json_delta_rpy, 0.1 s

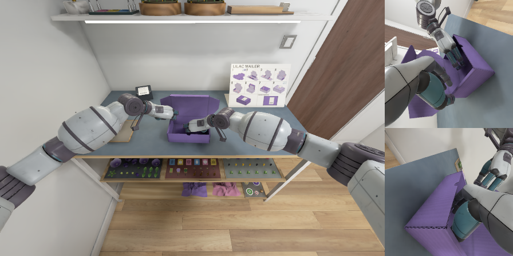R 787 -17 844, 58 8 -81, -4 100 6, 55, tips 20 20 153, 29 95 154, 6 97 155. L 803 141 926, 61 -2 -79, -5 100 -7, 22, tips 21 -38 153, 30 -81 154, 6 -80 154. Base. Head 0 45. Camera 192 -1 1448, 71 0 -70, 0 -100 0

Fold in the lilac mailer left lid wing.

{"right": {"grip": 0.47, "index": {"index_x": 1.2, "index_y": 1.0, "index_z": 0.2}}, "left": {"position": {"x": -0.6, "y": 4.5, "z": 3.7}, "rotation": {"roll": -2.5, "pitch": 2.4, "yaw": 1.9}, "grip": 0.25, "thumb": {"thumb_x": 0.0, "thumb_y": 1.3, "thumb_z": -0.2}, "index": {"index_x": 0.0, "index_y": -1.2, "index_z": -0.1}, "middle": {"middle_x": 0.0, "middle_y": -1.7, "middle_z": 0.5}}}
